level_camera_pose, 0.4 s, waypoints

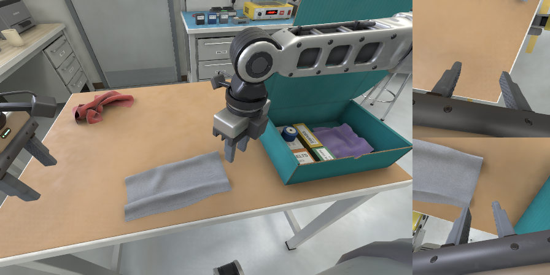R 67 307 255, 0 100 -2, 71 1 70, 35. L -306 279 172, 0 100 0, 18 0 -98, 63. Base. Head -17 46. Camera 392, 0 72 70, 100 0 0
R517577314500600498571501570035 L424570293500600500518500402063 B500500500 E500500

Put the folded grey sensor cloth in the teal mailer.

R516577313500600499572501569040
